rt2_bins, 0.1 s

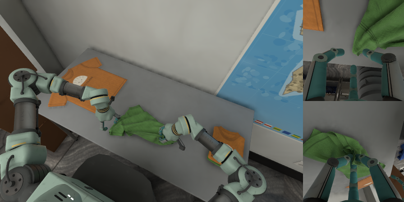R 461 -76 55, -8 38 -92, -48 80 37, 1, tips 0 -8 147, 7 5 148, -8 5 147. L 391 221 86, -6 0 -100, 61 -79 -3, 52, tips 0 34 146, 30 -17 147, -29 -17 147. Base. Camera 160 -128 888, 49 21 -85, 43 -90 3

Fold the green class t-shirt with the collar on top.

0 128 128 128 128 128 128 201 128 128 128 128 128 128 128 128 128 135 127 129 128 127 133 161 128 128 128 128 128 128 128 128 128 128 128 128
